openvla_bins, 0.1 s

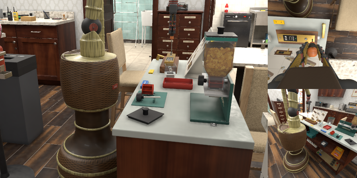R 271 -418 1928, -1 94 33, 10 -33 94, 31. Base. Camera 1241, 0 -94 -33

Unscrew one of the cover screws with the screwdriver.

128 126 128 128 148 135 1 128 128 128
